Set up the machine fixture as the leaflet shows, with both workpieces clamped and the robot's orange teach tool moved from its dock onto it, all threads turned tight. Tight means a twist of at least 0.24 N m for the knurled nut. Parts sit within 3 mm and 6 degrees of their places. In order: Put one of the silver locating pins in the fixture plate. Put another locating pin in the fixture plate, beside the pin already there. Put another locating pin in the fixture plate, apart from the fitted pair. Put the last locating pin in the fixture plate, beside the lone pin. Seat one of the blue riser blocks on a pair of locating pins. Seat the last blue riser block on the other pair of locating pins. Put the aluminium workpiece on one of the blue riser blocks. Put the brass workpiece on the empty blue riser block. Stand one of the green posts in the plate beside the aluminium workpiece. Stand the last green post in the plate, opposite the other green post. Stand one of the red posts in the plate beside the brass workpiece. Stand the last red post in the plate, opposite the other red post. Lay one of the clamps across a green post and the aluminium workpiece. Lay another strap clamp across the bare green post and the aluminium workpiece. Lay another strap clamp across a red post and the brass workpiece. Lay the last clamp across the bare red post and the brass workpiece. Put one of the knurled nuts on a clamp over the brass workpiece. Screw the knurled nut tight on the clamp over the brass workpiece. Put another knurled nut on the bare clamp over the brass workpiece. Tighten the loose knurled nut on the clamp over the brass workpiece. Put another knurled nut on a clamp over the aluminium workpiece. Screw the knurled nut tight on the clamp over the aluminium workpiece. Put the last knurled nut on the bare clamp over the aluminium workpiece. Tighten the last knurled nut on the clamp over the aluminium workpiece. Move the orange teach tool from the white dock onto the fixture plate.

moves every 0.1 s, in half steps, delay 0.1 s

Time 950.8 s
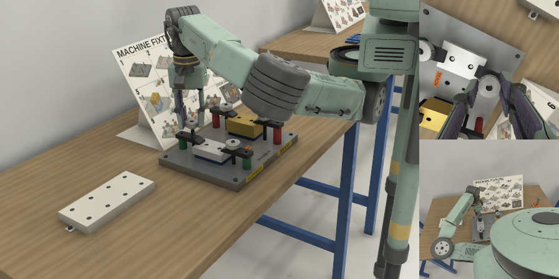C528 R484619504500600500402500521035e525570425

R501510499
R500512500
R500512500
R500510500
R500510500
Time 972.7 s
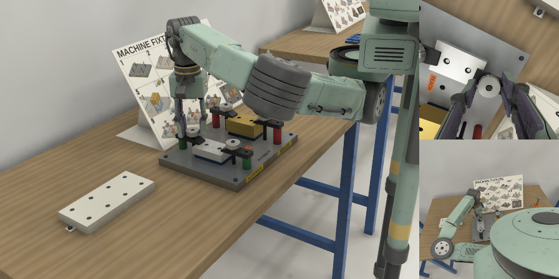C528 R484625504500600500402500521038e526570424

hold
hold
hold
R500500500500518500500
R500500500500552500500
R500500500500584500500
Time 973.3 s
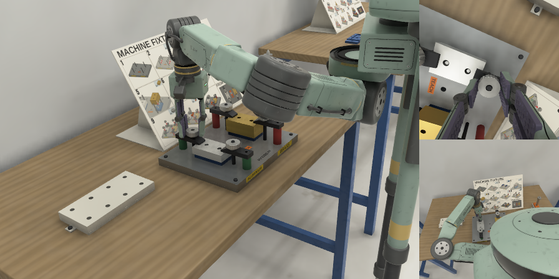C528 R484625504500600500405500530035e526570424

R500500500500604500500e480546497
R500500500500612500500
R500500500500616500500e486534500
R500500500500616500500e496510501
R500500500500618500500e500500500
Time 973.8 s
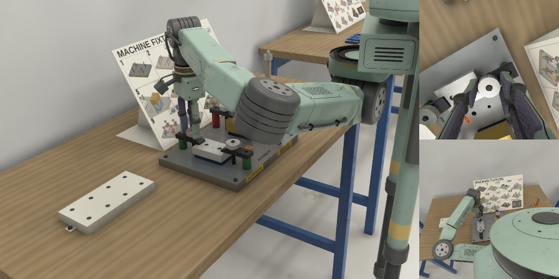C528 R484625504500600500468500595035e522580423

R501500499500616500500e503494500
R501500499500614500500
R501500499500618500500e501500499
R501500499500618500500e499502501
R501500499500618500500e504488502
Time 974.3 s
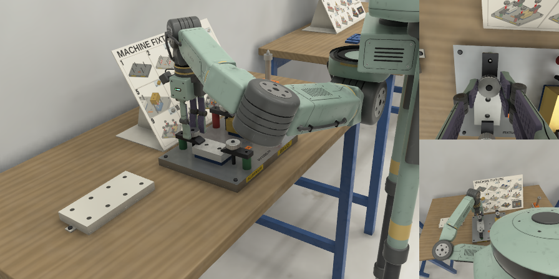C528 R484625504500600500566500576035e522581423

R500500500500618500500
R500500500499618501500e498496504
R500500500499616501500e499500501
R501500499500616500500e504488502
R500500500499614499500e500498500
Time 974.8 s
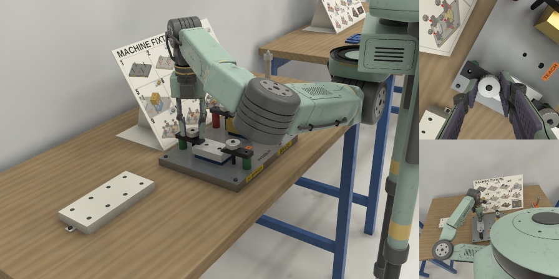C528 R484625504500600500598500480035e522580423

R500500500499616499500e497504500
R500500500500618500500e499506499
R500500500500616500500e501498499
R500500500500616500500e501498499
R500500500500618500500e501494501
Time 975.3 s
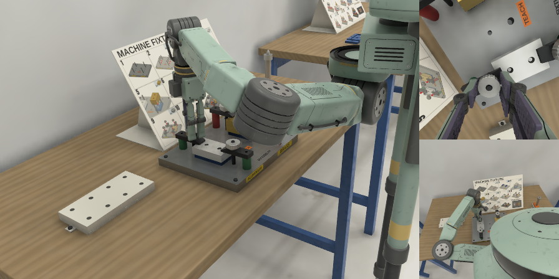C528 R484625504500600500534500406035e522580423

R500500500500618500500e503494500
R500500500500610500500
R500500500500598500500
R500500500500572500500
R500500500500534500500
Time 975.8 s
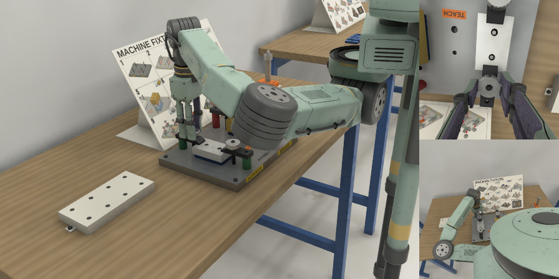C528 R484625504500600500442500418035e521583424

hold
hold
R500500500500500500510
R500500500500500500507
hold
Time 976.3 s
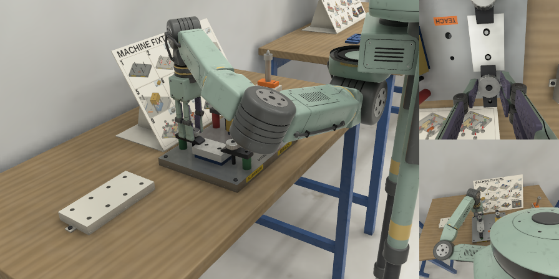C528 R484625504500600500435500424038e520584424

hold
R500500500500494500500
R500500500500466500500
R500500500500434500500
R501500499500408500500e517460498
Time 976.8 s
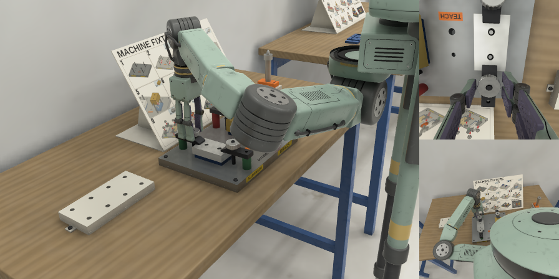C528 R484625504500600500448500415042e520584424

R500500500500394500500
R500500500500388500500
R499500499500386500500
R500498500500388500500e513472502
R500498500500386500500e507486502
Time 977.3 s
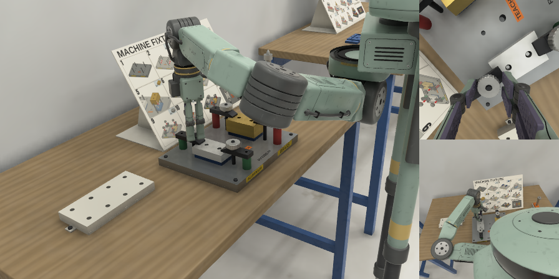C528 R484625504500600500549500413042e525572424

R500500500500386500500e501500499
R500500500500386500500e501498499
R500500500501388501500e500502500
R500500500500388500500e503496500
R500500500500386500500e500502500
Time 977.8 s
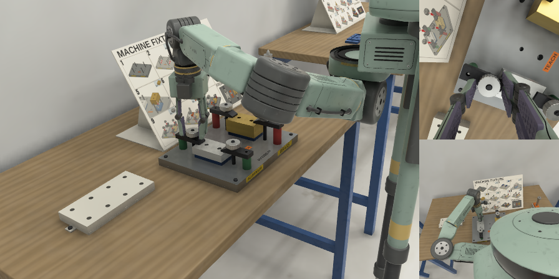C528 R484625504500600500599500485042e525571424

R500500500500384500500e500498500
R500500500500388500500e499504499
R500500500500386500500e500498500
R500500500500386500500e500502500
R500500500500386500500e503496500
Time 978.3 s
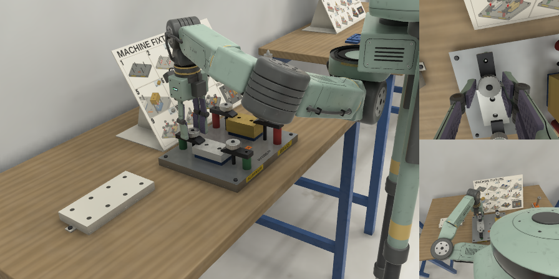C528 R484625504500600500565500576042e525571424

R500500500500386500500e500502500
R500500500500386500500e500496503
R500500500500386500500e499500501
R500500500500388500500e500498500
R500500500500386500500e496510498
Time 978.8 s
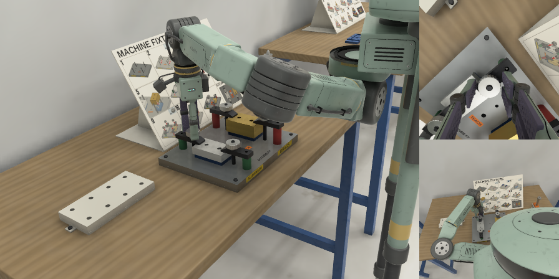C528 R484625504500600500469500595042e526571424

R500500500500388500500e500500500
R500500500500386500500e497506500
R500500500500388500500e503494500
R500500500500400500500
R500500500500414500500
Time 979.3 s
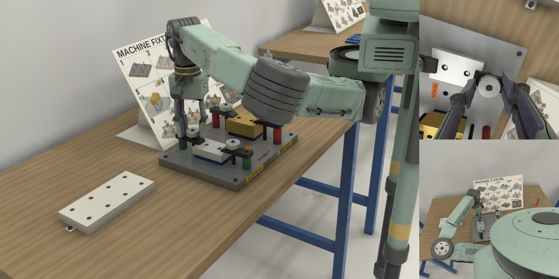C528 R484625504500600500403500525042e526571424

R500500500500448500500
hold
R500500500
R500500500500500500460
R500500500500500500460
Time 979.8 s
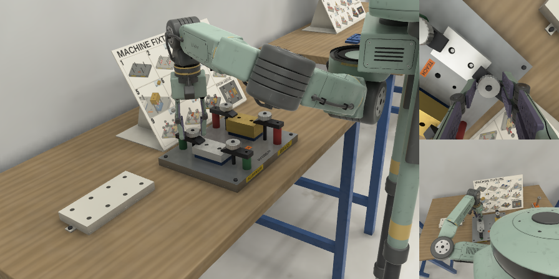C528 R484625504500600500400500494042e528566425

R500500500500500500460
hold
hold
hold
R500500500500506500500
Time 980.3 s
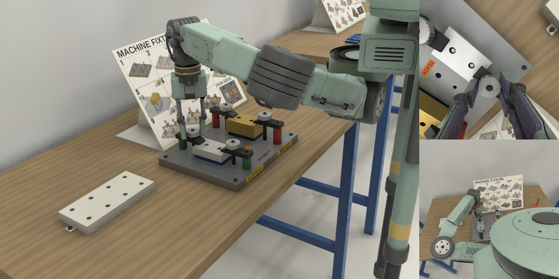C528 R484625504500600500400500494034e528566425

R500500500500534500500
R500500500500568500500e485536493
R500500500500594500500
R500500500500604500500
R500500500500612500500
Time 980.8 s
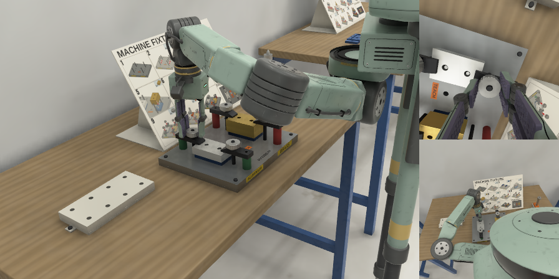C528 R484625504500600500410500543034e525572424

R500500500500614500500
R500500500500614500500
R500500500500614500500e494516500
R500500500500612500500e499502501
R500500500500614500500e503494500
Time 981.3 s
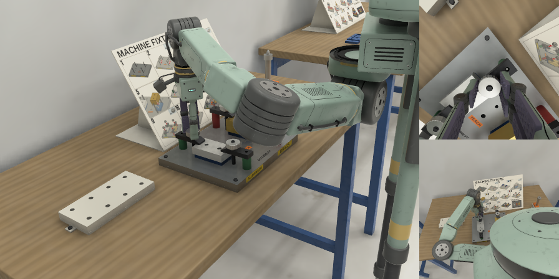C528 R484625504500600500489500599034e522581423

R500500500500614500500
R501500499499614499500e501494501
R501500499499616499500
R501500499500614500500e503494500
R501500499500614500500e501500499
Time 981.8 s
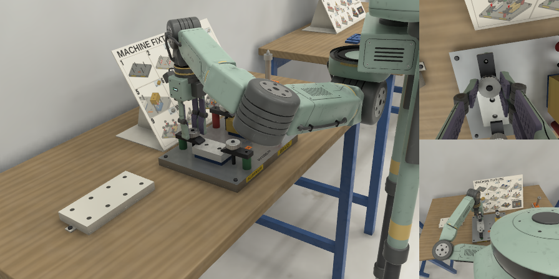C528 R484625504500600500579500562034e522581423

R501500499500612500500e503492500
R501500499497614500500e500496500
R501500499499614501500e499502501
R501500499500614500500e500498503
R501500499500612500500
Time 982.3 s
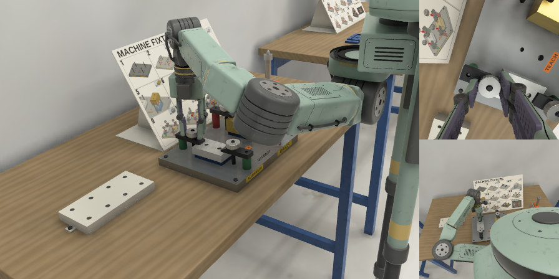C528 R484625504500600500594500465034e522580423

R500500497500610500500e503494500
R500500497500614500500
R500500497499614501500e506490497
R500500497499614501500e500500500
R500500497499614501500e503494500
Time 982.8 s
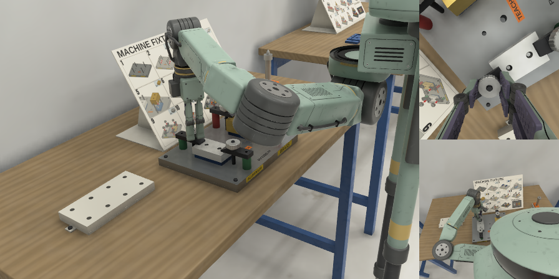C528 R484626504500600500521500402034e522581423

R499500499500612500500e500500500
R499500499500604500500
R499500499500590500500
R499500499500568500500
R499500499500544500500
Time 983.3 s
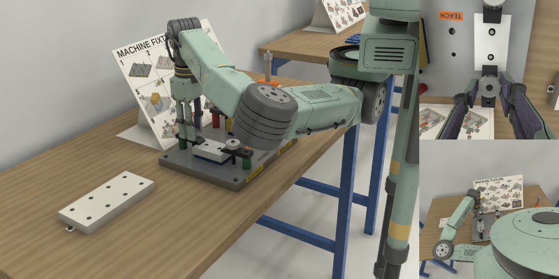C528 R484626504500600500438500422035e521583423

R499500499500524500500
R499500499499516501500
hold
hold
R500500500500502500510
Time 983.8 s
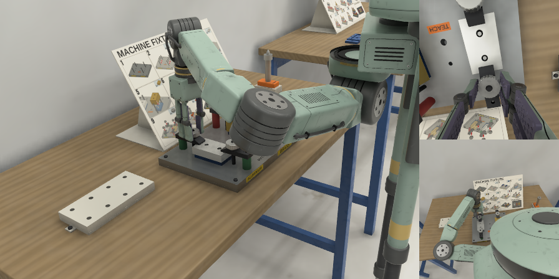C528 R484626504500600500426500433034e520585424

R500500500500502500508
hold
hold
hold
R500492500
R500480503
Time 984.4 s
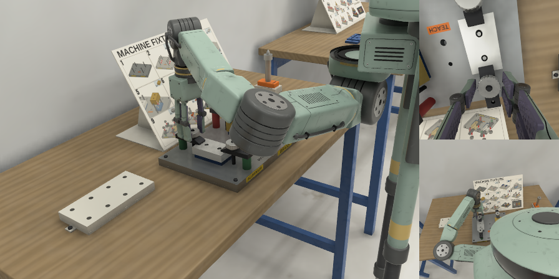C528 R484626504500600500425500434042e520585424

R503462506
R507450513500498500512
R518452533e491458525
R530460557500496500500
R543472580
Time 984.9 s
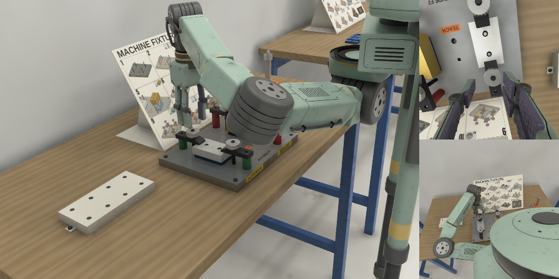C528 R486616507500600500426500433048e519580427

R549480594500496500500
R553486599500494500500
R553488599
R554488600501496499500e470458581
R553486602501494499500
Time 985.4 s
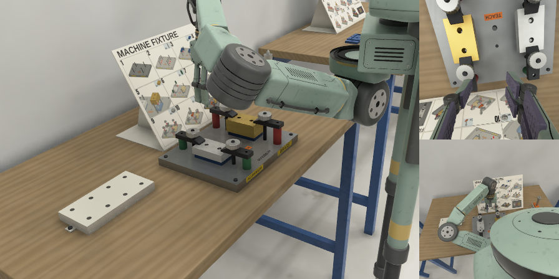C528 R498611530499600499428499430054e510569443

R552486597501494499500e468480591
R553488599501496499500e462498600
R551488600503496500500e469496601
R552488597501494501500e472504607
R553486599501494501500e482502611
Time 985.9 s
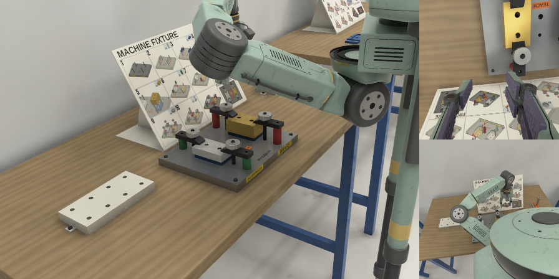C528 R512608556500600499432500427054e502563468

R552488597501494499500e496490606
R553488599e502494609
R553486599503496500500e503506613
R552488597501494501500e513504609
R552488597e526490605
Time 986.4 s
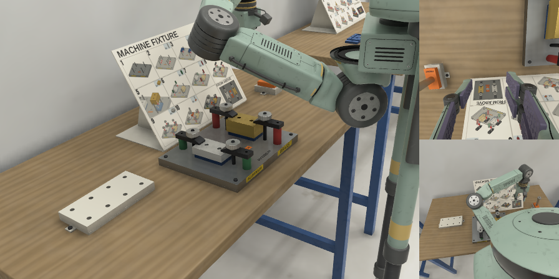C528 R526604582500600499435500424054e501563498

R553488599501496501500
R552488597503496500500
R546490592503494500500
R542494584
R535502569503496500500
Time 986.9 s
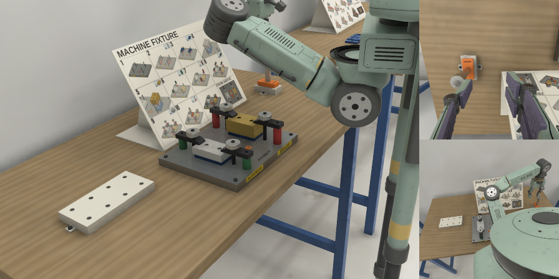C528 R539601606500600499439499421054e510561524

R527510552
R516512534
R508510520
R503506509
R500502503500500500500
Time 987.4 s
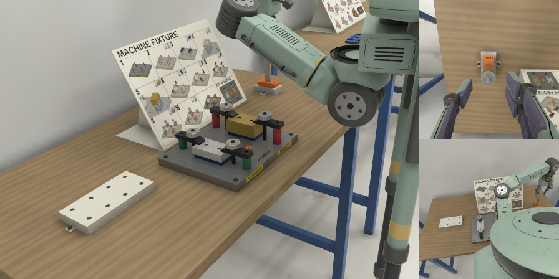C528 R546603619500600500440500420054e516562536

R500500500
hold
hold
R500506500
R500514500
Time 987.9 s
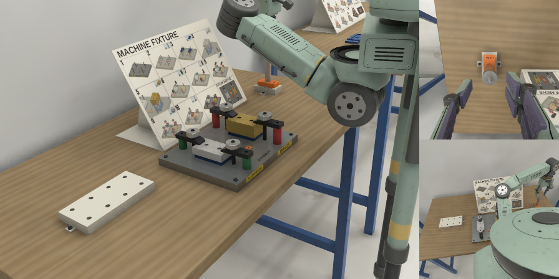C528 R546603619500600500440500420054e516563536

R499528499
R499536499
R499540499
R500536500500500500468
R500526500
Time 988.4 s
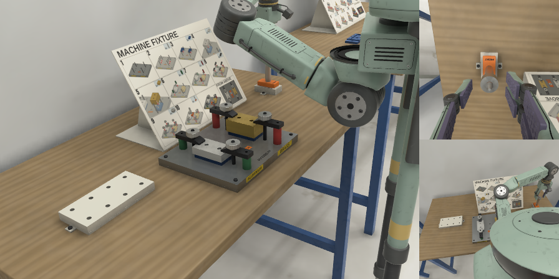C528 R546611619500600500440500420054e514565536

R500516500
R500508500
hold
R500500500
hold
